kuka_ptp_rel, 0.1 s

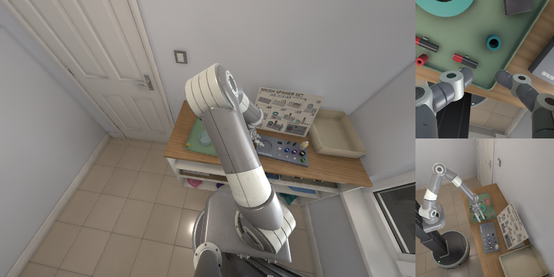R joints -48 44 -54 124 43 46 17, 499 3 962, 2 -4 -100, 29 -96 5, 28, tips 0 -27 176, 30 123 159, 0 24 178, -30 122 159. Torso joints 866. Base. Camera 10 166 1724, 56 7 -83, 13 -99 0

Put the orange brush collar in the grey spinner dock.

PTP_REL {A1 -3.74, A2 1.38, A3 -0.99, A4 -0.13, A5 1.21, A6 1.23, A7 7.40}
GRIP(27.7)
